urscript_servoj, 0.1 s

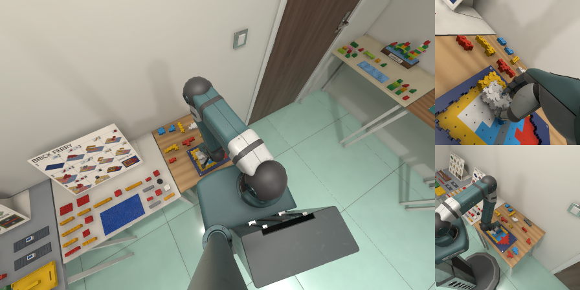R joints -20 77 127 -63 0, 386 135 47, 4 1 -100, 94 35 4, 38, tips 17 20 124, 21 74 125, 3 72 126. Torso joints 825. Base. Camera -2 157 994, 40 -11 -91, -27 -96 0
servoj([-0.3507, 1.3356, 2.2156, -1.0939, -0.0051])
rq_move(154)
set_thumb([0.017, 0.020, 0.124])
set_index([0.021, 0.074, 0.125])
set_middle([0.003, 0.072, 0.126])
set_torso([0.825])
set_base([0.000, 0.000, 0.0000])

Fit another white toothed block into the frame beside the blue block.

servoj([-0.3494, 1.3472, 2.2032, -1.0891, -0.0056])
rq_move(194)
set_thumb([0.017, 0.031, 0.122])
set_index([0.020, 0.070, 0.125])
set_middle([0.004, 0.066, 0.125])
set_base([0.000, 0.000, -0.0001])
